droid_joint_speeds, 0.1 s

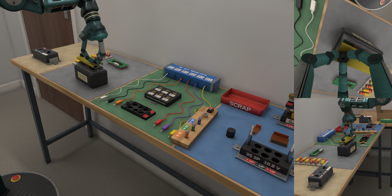R joints -57 30 63 -36 -93 -91, 376 360 923, -6 3 -100, -83 55 7, 19, tips 0 -18 151, 16 9 152, -15 8 151. Torso joints 825. Base. Camera 810 -498 1272, -21 85 -49, 97 25 2

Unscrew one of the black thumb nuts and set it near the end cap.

[0.10, -0.39, 0.64, 0.49, 0.97, -1.89, 0.98, 0.000, 0.000, 0.000, 0.000, 0.000, 0.000, 0.000, 0.000, 0.000, 0.000, 0.000, 0.000, 0.00]
